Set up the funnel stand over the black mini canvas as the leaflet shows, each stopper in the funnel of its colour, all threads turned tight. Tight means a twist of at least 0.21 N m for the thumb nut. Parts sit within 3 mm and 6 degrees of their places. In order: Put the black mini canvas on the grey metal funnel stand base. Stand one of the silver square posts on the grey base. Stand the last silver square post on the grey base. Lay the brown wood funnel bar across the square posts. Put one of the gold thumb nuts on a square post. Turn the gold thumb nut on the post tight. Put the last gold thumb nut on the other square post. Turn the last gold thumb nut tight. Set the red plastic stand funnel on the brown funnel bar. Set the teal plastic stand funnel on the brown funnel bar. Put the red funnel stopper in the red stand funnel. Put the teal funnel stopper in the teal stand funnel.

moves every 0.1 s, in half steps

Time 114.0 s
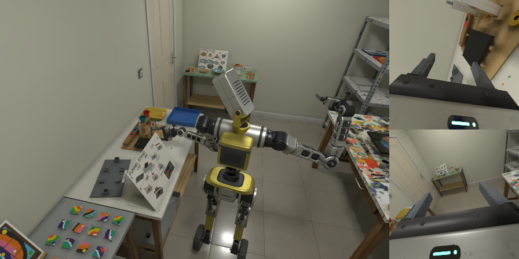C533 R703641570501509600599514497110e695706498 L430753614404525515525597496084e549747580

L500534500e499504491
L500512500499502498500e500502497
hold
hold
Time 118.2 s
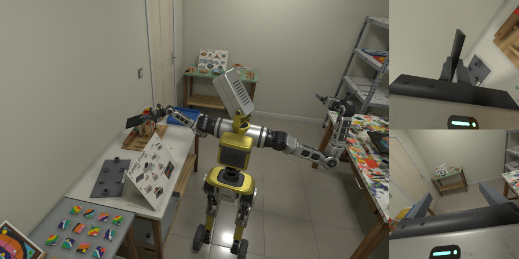C533 R703641570502509600599514497110e695706498 L409709603406530485529595508013e520733608

L455416419505448494500
L450434408504438492500
L444454400504432492500
L444476395506430491500
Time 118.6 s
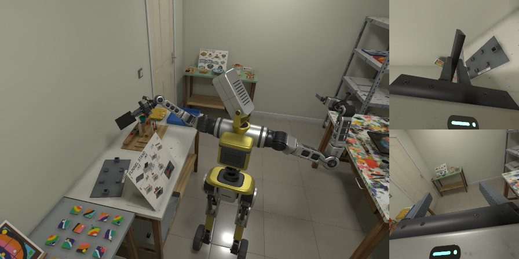C533 R703641570501509600599514497110e695706498 L398695584424537447528593525013e499717614

L444490395506430491500
L448498402504432492500e374442446
L454500410505436494500e384438432
L464500428504450495500e404440433
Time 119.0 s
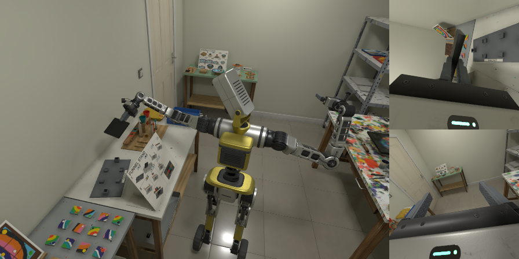C533 R703641570501509600599514497110e695706498 L387694563462544418517590540013e472703604

L474500450504464495500
L486502476503482498500
L494500492500494500500
hold
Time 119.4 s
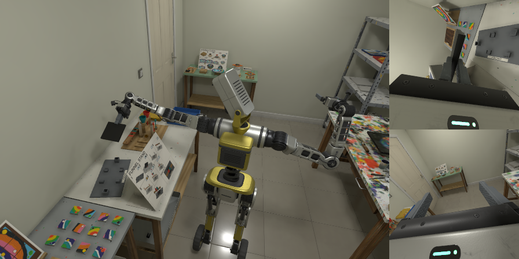C533 R703641570501509600599514497110e695706498 L383694556478546414511589544013e462696596

hold
hold
B500500505
B500500513
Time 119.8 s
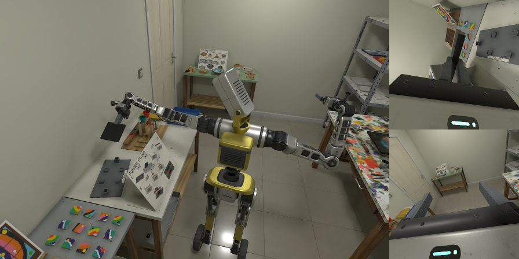C533 R703641570501509600599514498110e696706499 L383694555478545414511589544013e462696595

B500500524
R498500501 L499500498 B500500535
L501500497 B500500544
L501500497 B500500553
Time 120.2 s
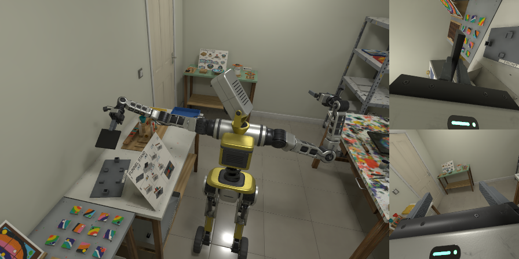C533 R696641586489509599599514509110e697706511 L380694533488545412506589545013e455696584

R501500502 L499500498 B500500560
B500500567
R498500501 L499500498 B500500572
B500500576
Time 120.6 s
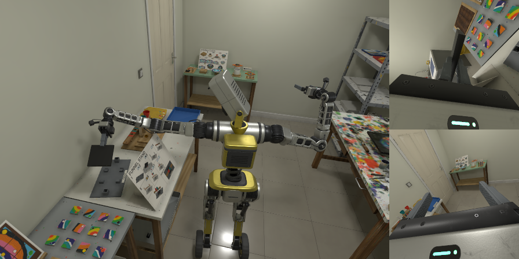C533 R679641611469509595595514529110e696706537 L382694493507545411496589545013e445696561

B500500579
B500500580
B500500580
B500500578
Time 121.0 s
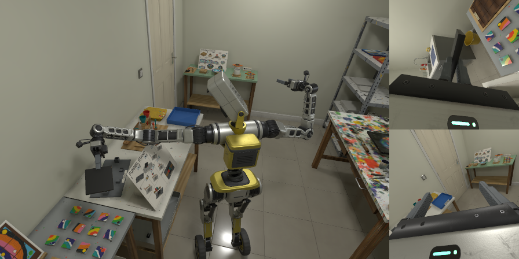C533 R658641632450509586586514549110e688706567 L391694454525545415487589544013e438696530

B500500575
B500500571
B500500565
B500500558
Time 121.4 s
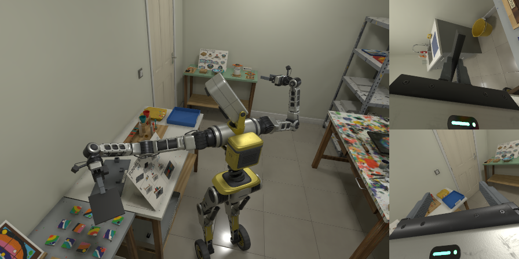C533 R629641650431509572572514568110e675706591 L412694414545546423477589539013e439696501

R502500500 L500500502 B500500550
B500500541
B500500531
R502500499 L499498502 B500500521
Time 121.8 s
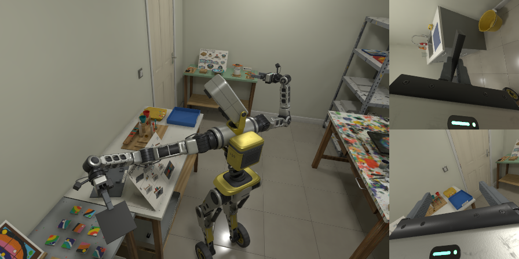C533 R613641656423509563564514576110e665706605 L425694397553546429473589536013e443696485

B500500511
R502500499 L497500503 B502500499
R502500501 B507500486
B515500472
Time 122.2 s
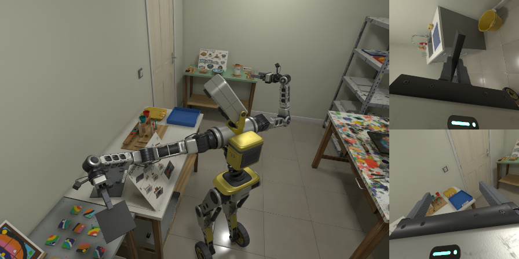C533 R615641656424509565565514574110e664706606 L422694401552546428473589537013e442696486

R501502504 L498498506 B523499460
B529499448
R502502502 L499498504 B534498439
L498498502 B538498431
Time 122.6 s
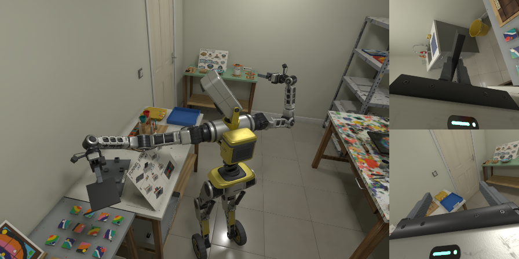C533 R631641659436509576577514563110e671706601 L398694439539546420480589541013e433696516

R500500500 B540497427
B541497425
R502500500 B541497426
L502500500 B539498429
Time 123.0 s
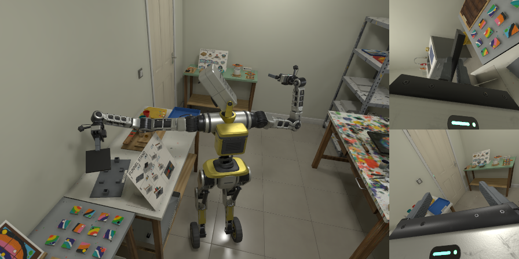C533 R653641657454509589589514544110e679706592 L377694496521545413489589544013e428696562

B536498435
B531498443
B525498454
R500500498 L501498496 B518499466
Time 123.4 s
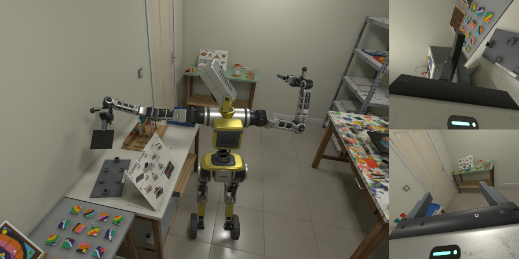C533 R668641654469509595595514529110e683706584 L370694539506545411497589545013e431696598

B511500479
R498498499 L500500494
R498498501
hold
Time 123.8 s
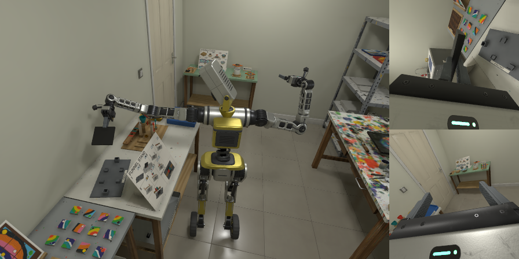C533 R670641653472509595595514527110e684706582 L369694544504546411498589545013e433696606

hold
R501502502
L500500500
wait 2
R500502500 L500502500
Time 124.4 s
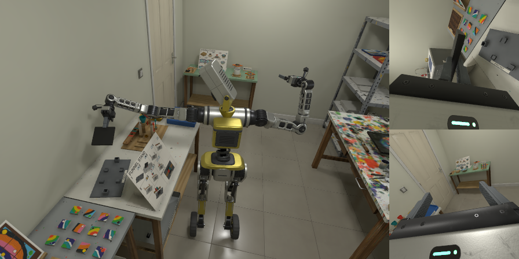C533 R670641653472509595595514527110e684706583 L369694544504546411498589545013e433696605

R500510500e500510500 L500510500e500510500
R500524500e500524500 L500524500e500524500
R500540500e498540501 L500538500e501538502
R500550500e497552503 L500550500e501546504
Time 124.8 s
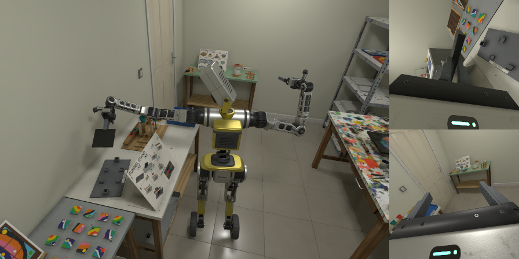C533 R670646653472509595595514527110e684711583 L369699544504545411498589545013e433701606

R500552500e497552503 L500552500e501548502
R500544500e500544500 L501542502e500544500
R500542500e499540498 L500540500e500542500
R500540500e500538500 L500540500e500540500
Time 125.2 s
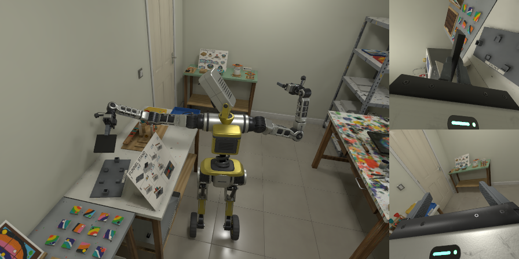C533 R670657653472509595595514527110e683722583 L369709544504545411498589545013e433710606

R500538500e500538500 L500538500e500538500
R500534500e502534499 L500534500e499536498
R500522500e505522496 L500522500e497530497
R500508500
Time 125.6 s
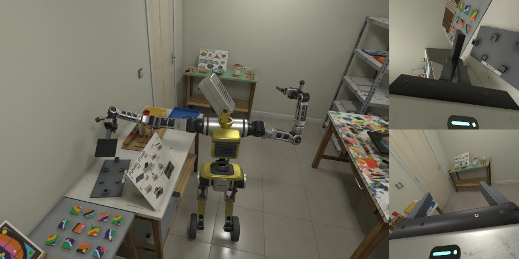C533 R670664653472509595595514527110e684729583 L369717544504545411498589545013e433718606

hold
hold
hold
hold
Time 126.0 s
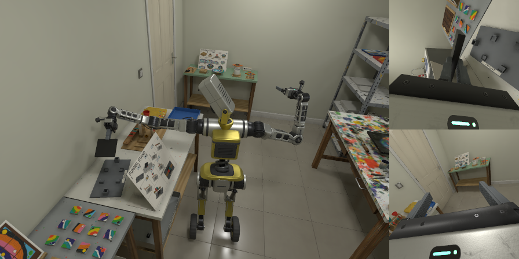C533 R670664653472509595595514527110e684728583 L369717544504545411498589545013e433718606

L499524498
L499552496
L497576497
L499588496
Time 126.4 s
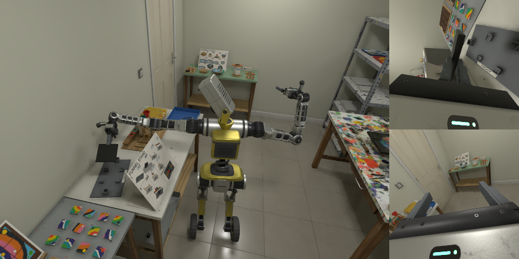C533 R670664653472509595595514527110e684729583 L369729543504545411498589545013e434722607

L499596496
L497598497
L496596495
L496590495500498500500
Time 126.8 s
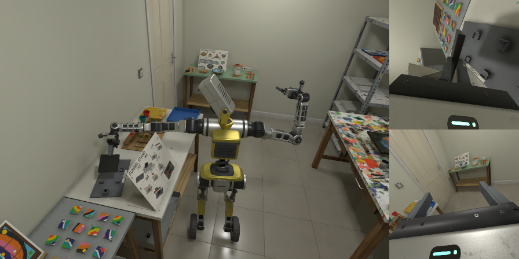C533 R670664653472509595595514527110e684729583 L368750542505545411498589545013e436730607

L499570496
L499550498
L500526500
L500508500
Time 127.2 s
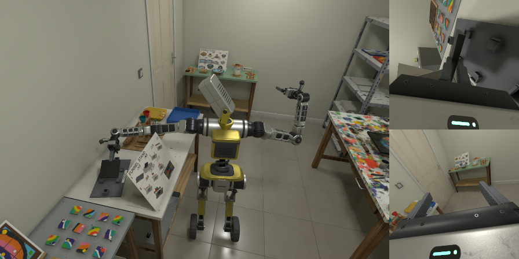C533 R670664653472509595595514527110e684729583 L368759541505545411497589545013e436733604

hold
hold
L500508500
L500518500497502499500
L500524500
